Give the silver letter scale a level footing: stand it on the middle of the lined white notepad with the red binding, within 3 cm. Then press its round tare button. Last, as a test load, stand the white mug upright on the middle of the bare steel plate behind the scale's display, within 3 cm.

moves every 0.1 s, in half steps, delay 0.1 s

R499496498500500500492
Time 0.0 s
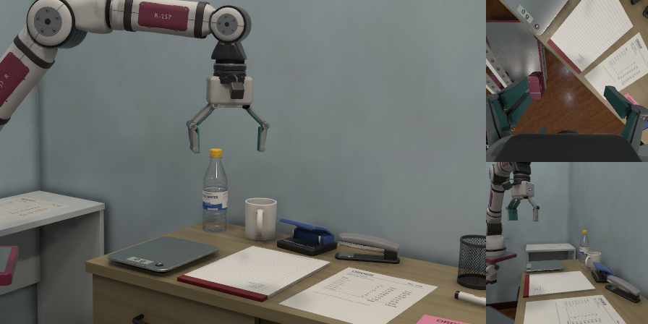C510 R497560617501600500598499519120e411501634

R495504510503510501500
R489516529506526504484
R485528548508544505500
R483538564511558507483
R480544573512564509500
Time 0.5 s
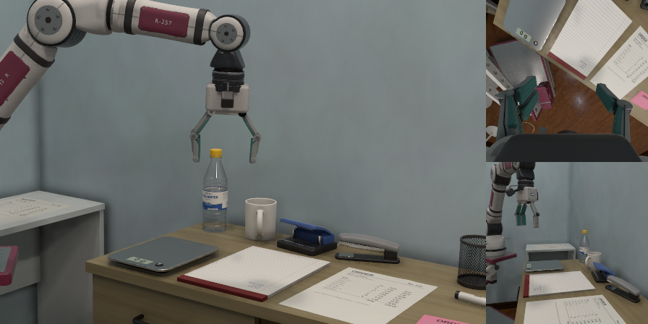C510 R495566625498600505600502494097e411500636

R477546577514568510483
R477544577514568510500
R480542573513566508484
R480544575513568508500
R478544574514568510484
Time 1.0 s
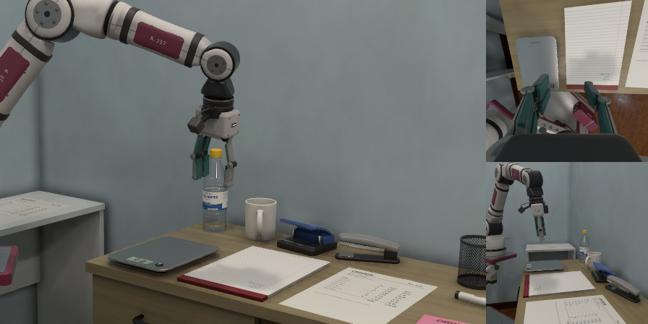C510 R490579647498598520577514437059e408498644

R479544576514568510500
R480542575513566508484
R479544576513568508500
R479546576514568510484
R480544573514568510500
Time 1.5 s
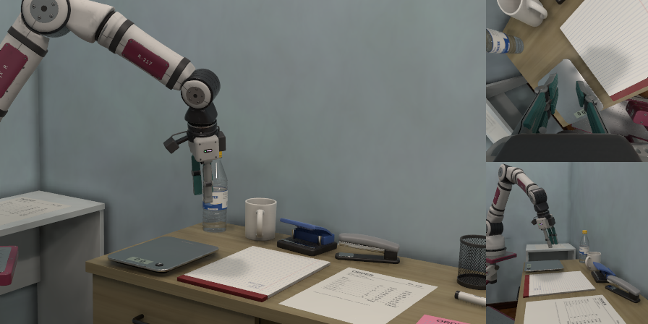C510 R485592668506595531522529407029e403495651

R480544575513568508487
R482542573513566508500
R481542571513566508492
R484534557511554507500
R487524541508540505500
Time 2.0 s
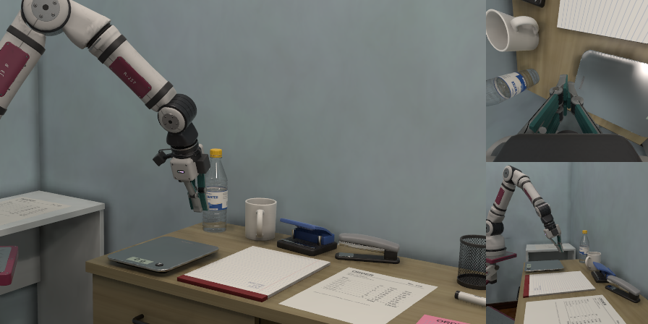C510 R480605688520591535462541417000e400495660

R492514524505524502500
R497502510503510501500
R498496501
hold
hold
hold
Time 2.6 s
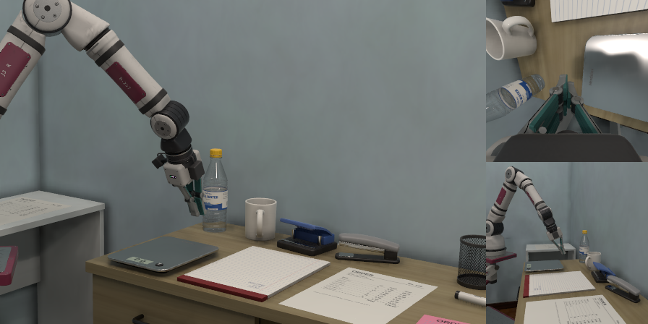C510 R479608693524591535448542426000e399495664

hold
R499492496
hold
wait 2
R506520504
R510546511499498498500
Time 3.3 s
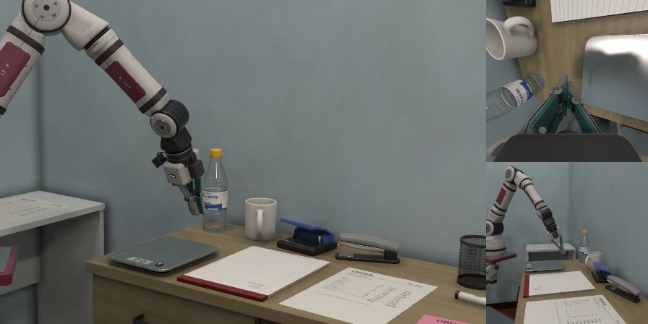C510 R479608693524591535448542425000e399495664

R512562515
R509564512
R499556498
R489542483
R476520464
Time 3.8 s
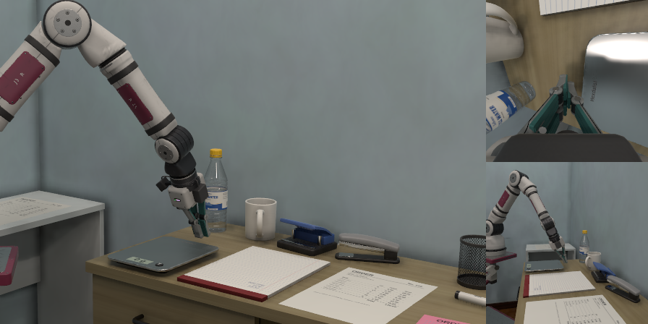C510 R481624696524591535449542425000e409502665

R467504450
R459500438
R457502435
R461504440
R467500450501500502500
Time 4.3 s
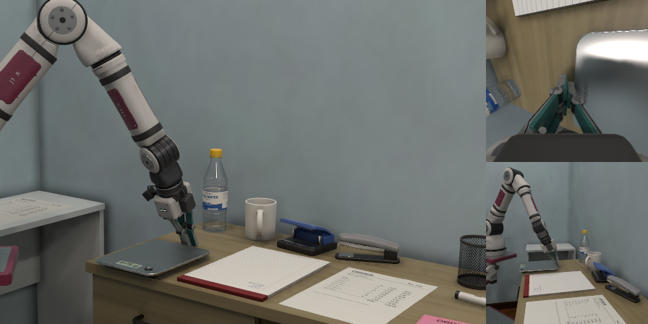C510 R474626685525590536450543425000e408499655

R473480461508500497500e480482452
R478460468514500493510e471476443
R474454463521500488508
R465458449528500483513
R455474433531500480500
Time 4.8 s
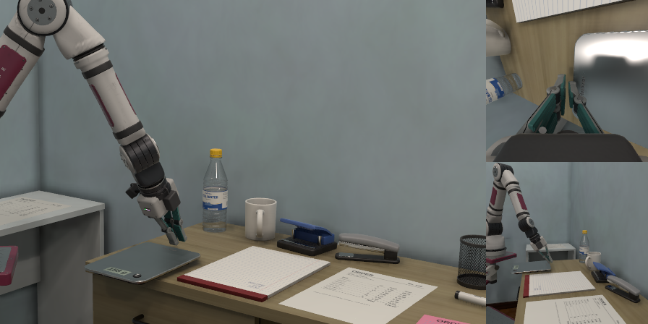C510 R467620675530585544452553430006e402494641

R451488424532500478512
R449496417532500478500
R447496417532500478507
R445496420533500480500
R445498418533498480507
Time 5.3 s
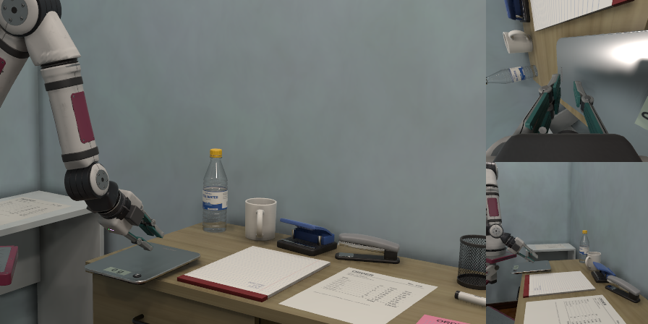C510 R453617654545561565466579450027e400496621

R445498420533498480500e509558384
R445498418533498480507
R445498420531498480500e505570396
R450498427529500481503e518572426
R460498442524500485500e517562447
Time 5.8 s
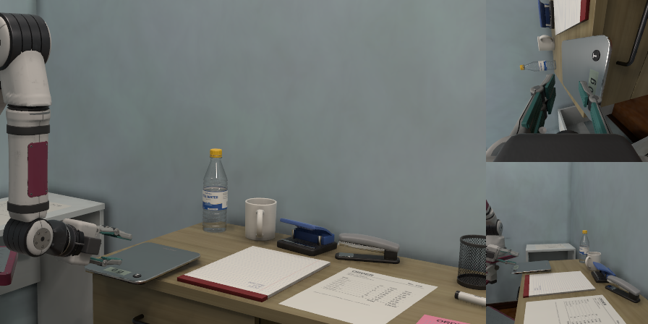C510 R438616632554529579484596476042e402512591

R470500458517498489500e512548464
R486500478e508526482
hold
hold
hold
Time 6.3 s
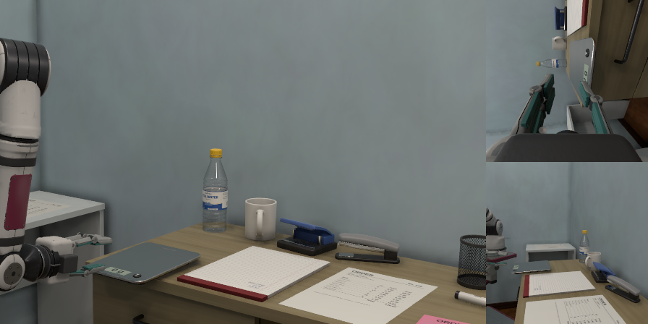C510 R432616622556514582492599488045e405521583

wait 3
R500498500
hold
hold
R501524502507500495505
R505550507514500491506
R511562517516500490500
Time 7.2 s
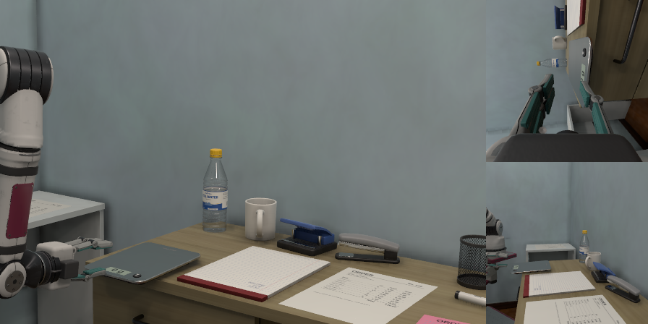C510 R432621623556510582494599492051e406525581

R518556527514500491493
R524538538
R529516545503502497490
R528504543
R524500536500500500500
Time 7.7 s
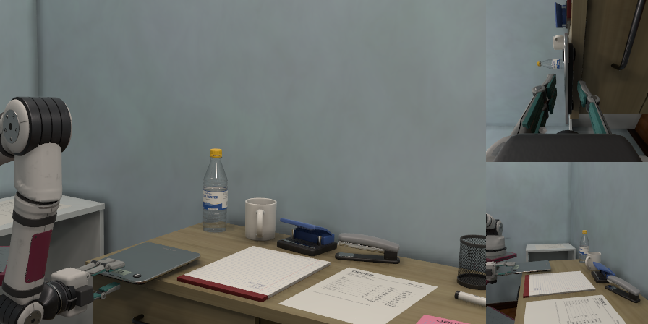C510 R438632633556499583501600500038e414545576

R514498521
hold
hold
R499496498500500500462
hold
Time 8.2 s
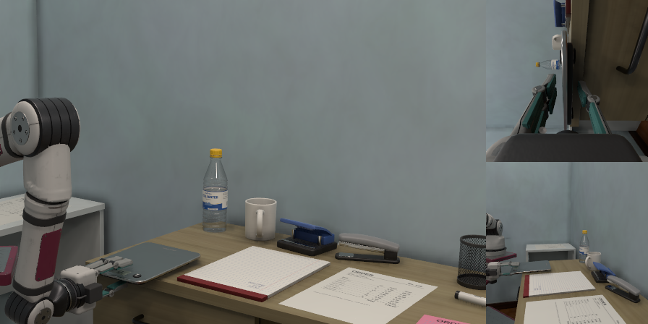C510 R441632637556499583501600500038e417546578

R500498500
hold
hold
hold
hold
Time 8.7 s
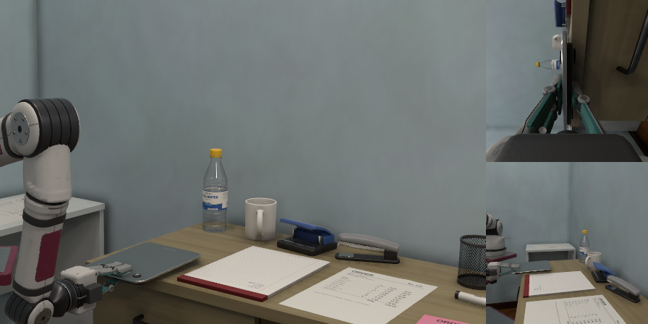C510 R441632637556499583501600500014e417546578

hold
R500476500
R504454499
R522442496500500500500
R543446495500500500500
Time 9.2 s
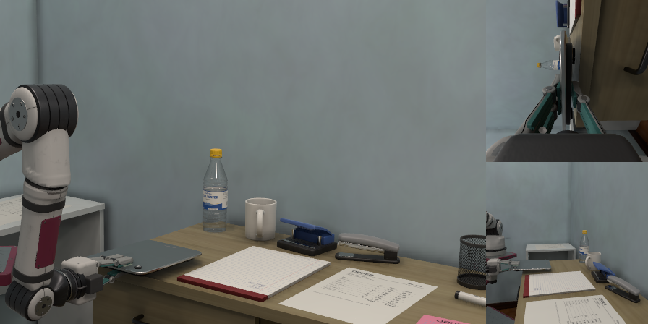C510 R442626636556501583499600499014e416540580

R568462494500500500500
R588482491500500500500
R597492491498500501500
R598494490498502501500e518502519
R598494490498502501500e516508515
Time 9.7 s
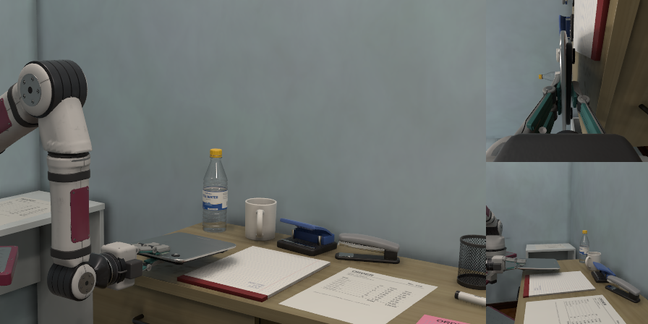C510 R464620635556506583497600495014e418530590

R598494488499500503500
R596494489499500503500
R596494489498502501500
R592494490498502501500
R586496490498502501500
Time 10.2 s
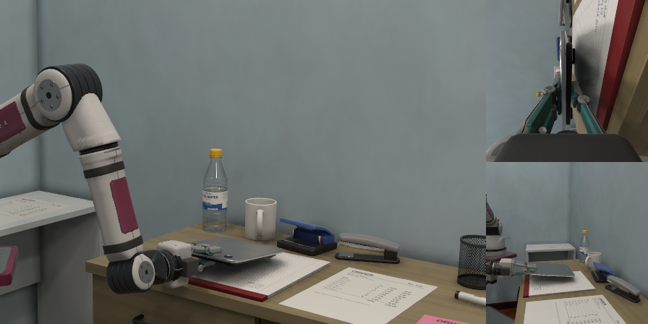C510 R491619632555511583494599491014e424532596

R567496491
R546496492499502498500
R524496496
R508496497
hold
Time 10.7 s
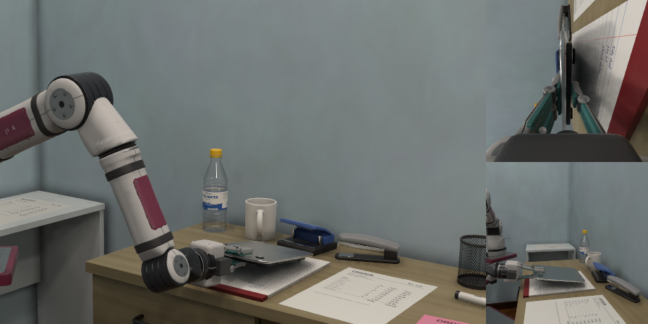C510 R504619631556513582493599489014e428536599

R497496497504500499500
R497498499504500499504
R496504501502500499500
R494510502496500501522
R496502501493500505500
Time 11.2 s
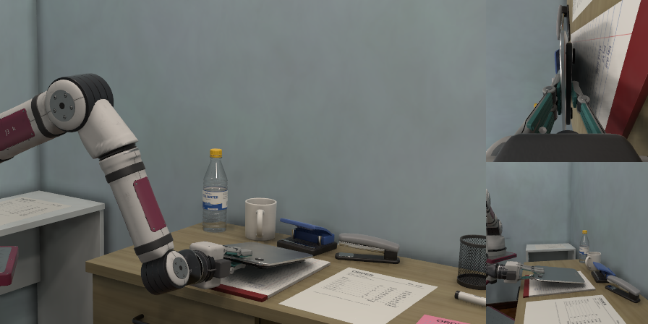C510 R504620631556514582492599489018e428537599

R498492501491500505514
R500490500488500509500
R497496499483500512503
R497498497479500514500
R495500493479500514500
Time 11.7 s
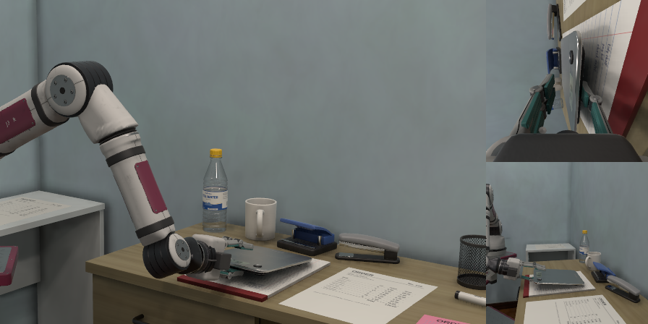C510 R504620631554528579484596477043e427531603

R491498486483500511500
R486498478486500509500
R482498473490500508500
R478496470493500505500
R478496468495500504500
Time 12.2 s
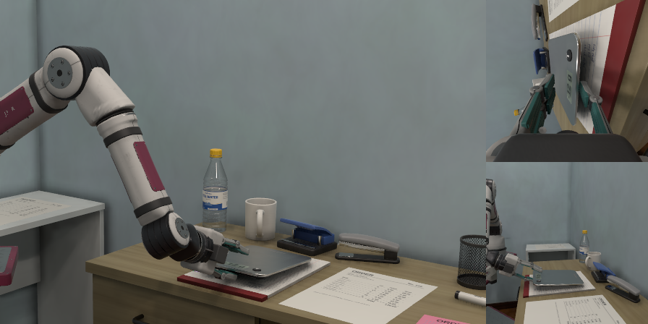C510 R501620626551543574476590464043e425524608

R478492468495500504497
R484474474488500509500
R491458482479500514490
R506462494475498518500
R522478501471498519491
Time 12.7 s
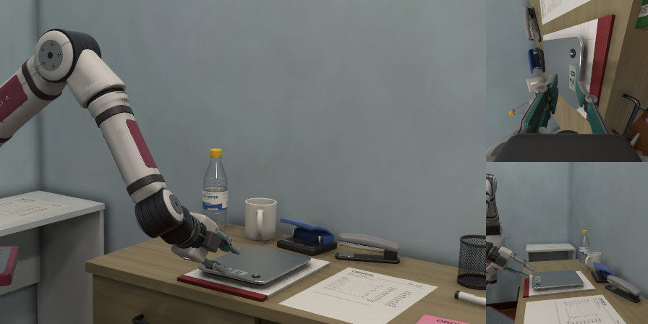C510 R497615620547556568468583454032e421517611

R534492505467500520500
R538498505468500522490
R540502505468500522500
R538504505467500520494
R536504506469500520500
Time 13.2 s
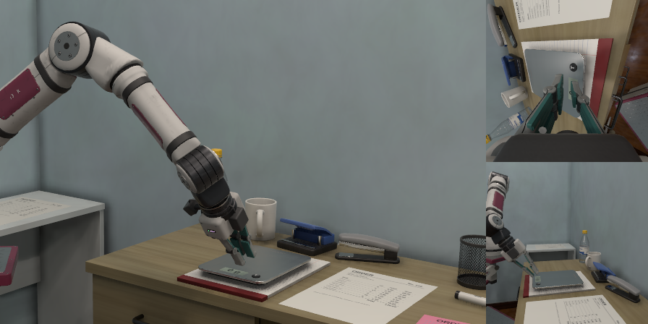C510 R506614621532582548454558432010e424514627

R536504504471500519495
R529502502476500515500
R520500501484500510500
R508498499491500505500
hold
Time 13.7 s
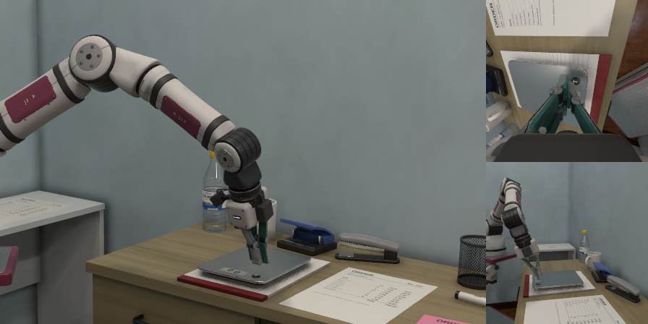C510 R514615622519594529447535422000e431521639

hold
hold
hold
R497496499
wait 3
R499512496
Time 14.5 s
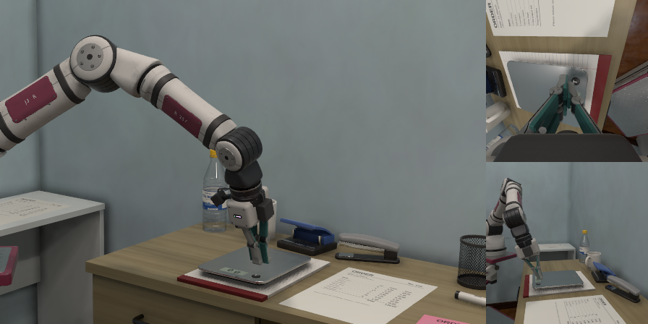C510 R514615622519594528447534422000e431521640

R499524496
R497526499
R497518499
R499514498500502500500
R499512498
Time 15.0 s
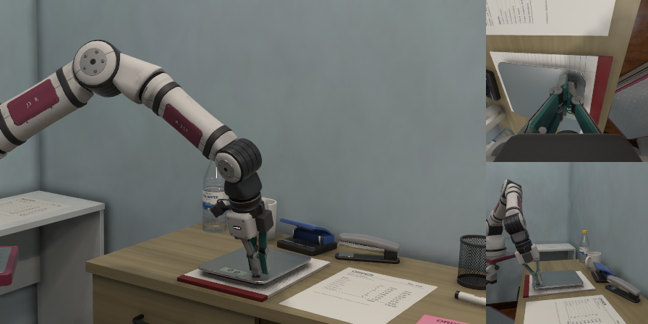C510 R514621622519594528447534422000e432523640

R499508498
hold
hold
R499482503
R500460511503504501514
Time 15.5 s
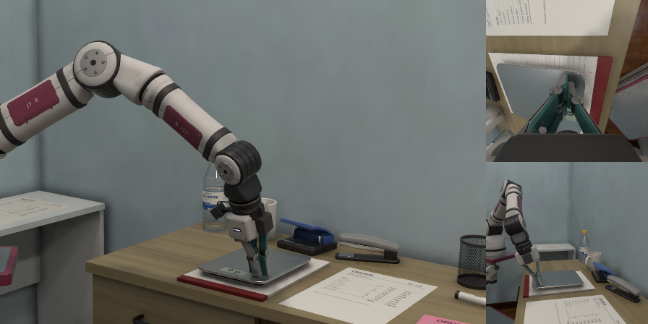C510 R514621622519594528447534423000e433524639

R502448540506516506500
R500446566509526512528
R502454587510532516500
R501460591512536515513
R502466593512536515500
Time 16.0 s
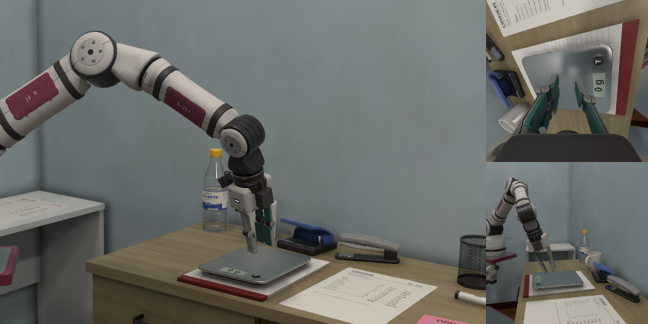C510 R515609638517594531429533438031e429519647

R501470596512536517515
R501474596514536516500
R501476597514536516515
R502480595512536517500
R501482597512538517514
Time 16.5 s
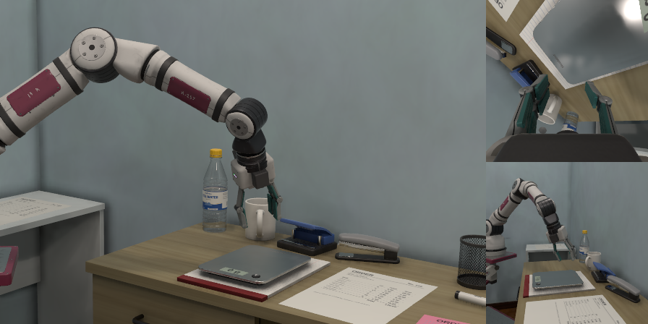C510 R516603665515592537408526471067e426518660

R501486597514538516500
R501488597514538516513
R503490597514538514500
R501492597514538514511
R501492596514536516500
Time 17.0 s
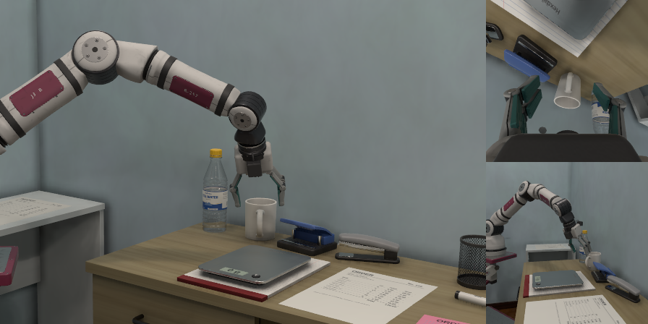C510 R517600692515589543401513508093e424519671

R502492587512534515506
R501494568509526512500
R501494549507518508500
R502494523505510502500
hold
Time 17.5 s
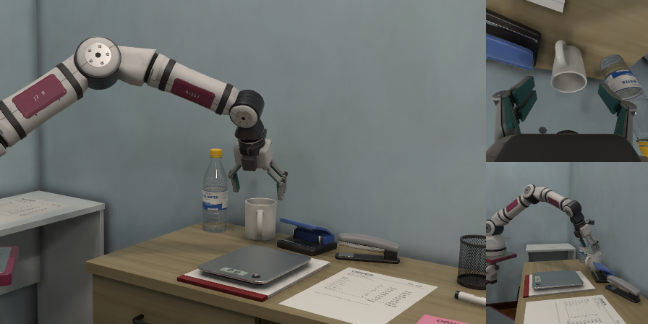C510 R517600711516587547406500533105e423523680

hold
R497496497
hold
R499508503
R500528511
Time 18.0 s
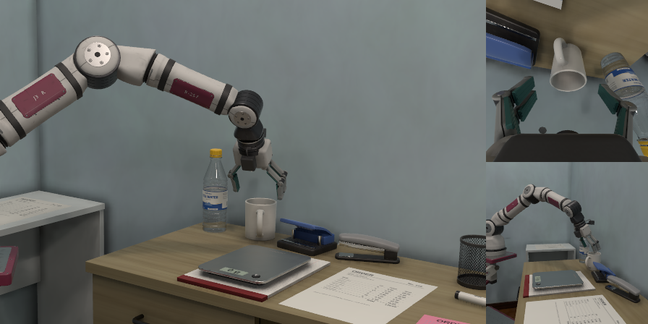C510 R517600712517586547406501533105e423522680

R501546521500500500496
R503552526
R507548525500500500496
R507540521
R505526513
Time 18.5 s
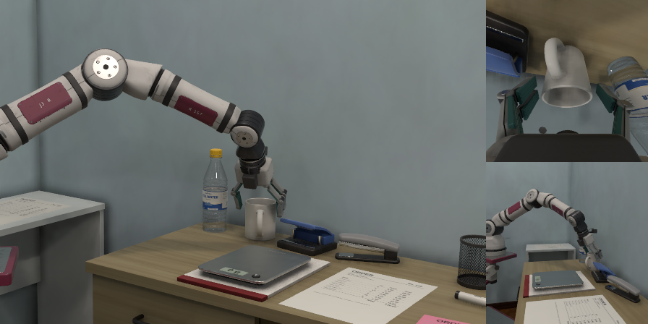C510 R519613718517587547406500533100e426529683

R502508506
hold
hold
R497494497500500500460
R497494497500500500460
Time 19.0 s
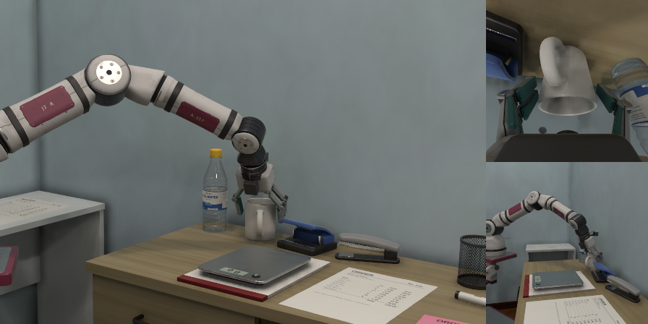C510 R519616719517587547406500533100e427532684

R499496498502500499460
R499496498502500499471
hold
R497496499500500500500
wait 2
R497472497
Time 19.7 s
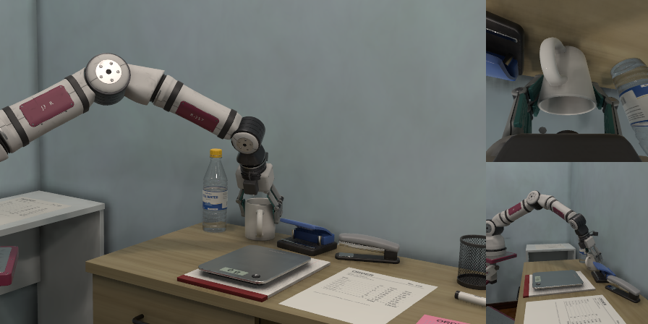C510 R519616719517587547406500533078e427532684

R496446489
R495424474
R494422455
R496438429
R496464408
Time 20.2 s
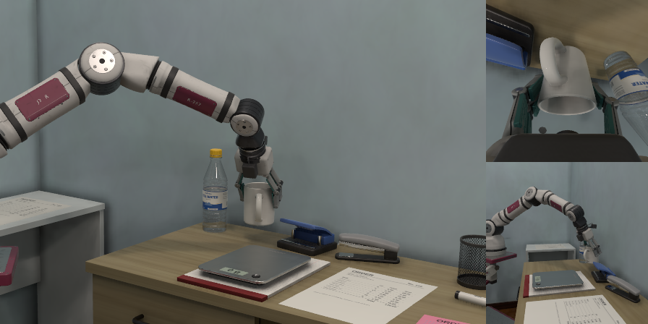C510 R518603714517587547406500533078e424525681

R499482398
R498490394e507488461
R500496394
R500494394
R499494392
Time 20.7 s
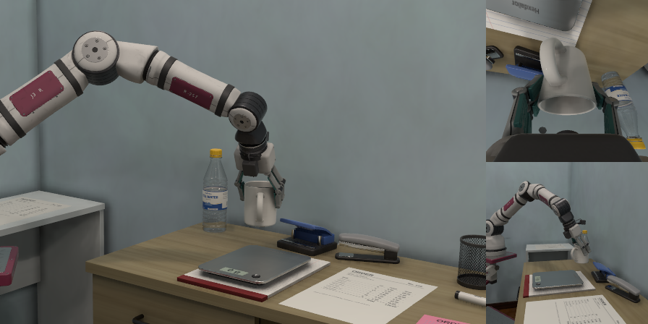C510 R518599687517586547406500533078e425519670

R499496396
R499500398
R499508403
R499528426
R500544458
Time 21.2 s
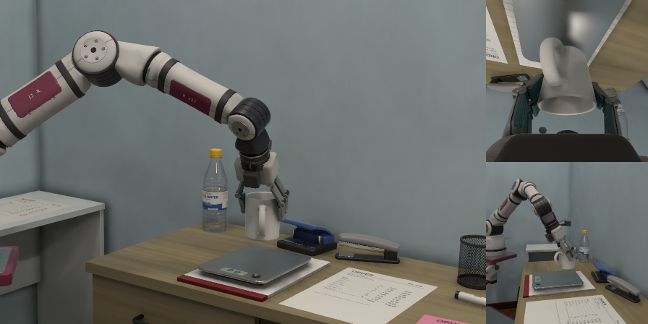C510 R518600659517587547406500533078e428520656

R500542481
R499528492
R497512499
R497502499
hold
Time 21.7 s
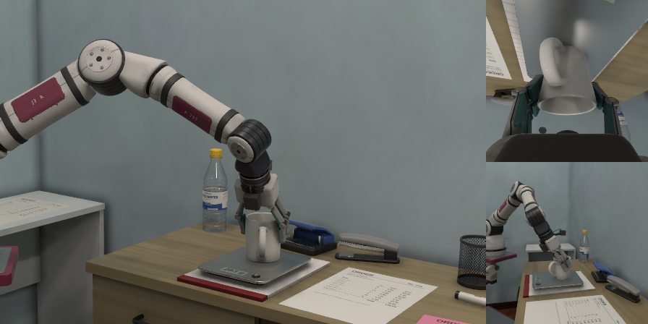C510 R518609653517587547406501533078e432523654

hold
R497500499500500500527
R497498497
hold
R497492497
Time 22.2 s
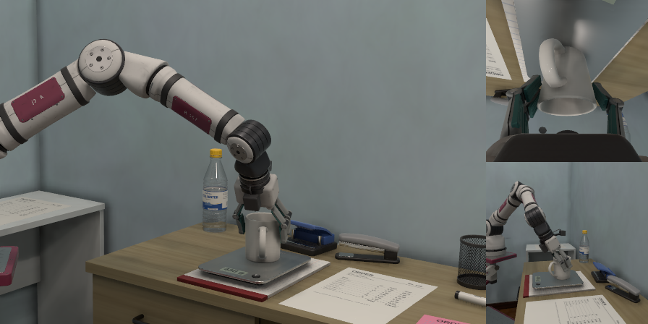C510 R518610653517587547406501533097e432524653

R495480491
R493464481
R492444471
R488428468500500500510
R489416470
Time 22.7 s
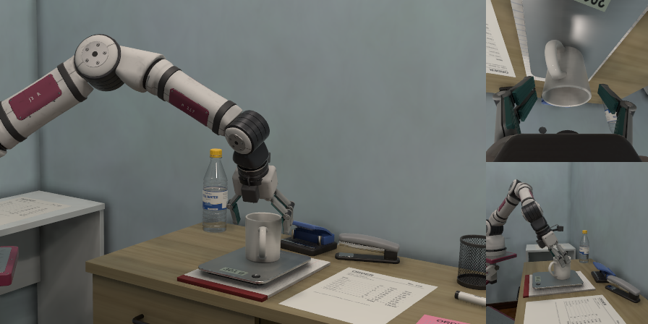C510 R517603650517587547406501533105e430520652

R491412476500500500514
R494426483
R496448489
R498472494
hold
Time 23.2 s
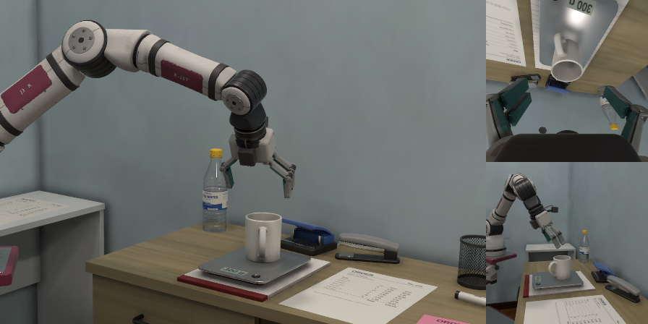C510 R515584644517587547406501533120e425514649

hold
hold
R497496499
hold
hold
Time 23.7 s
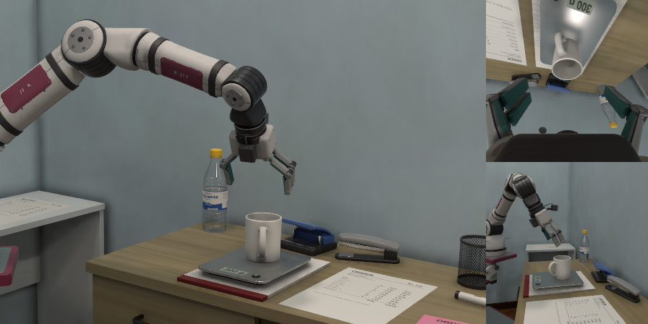C510 R515583644517587547406501533120e425514648

hold
hold
hold
hold
hold
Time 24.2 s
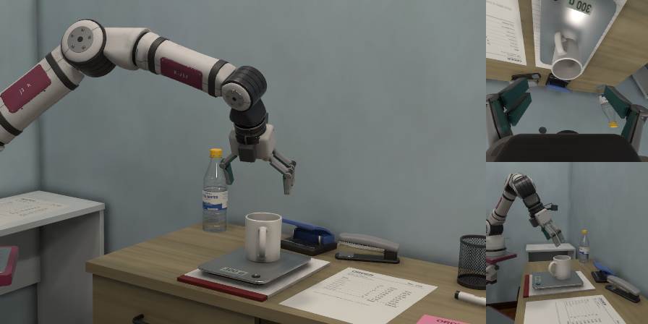C510 R514583644517587547406501533120e425514648

done
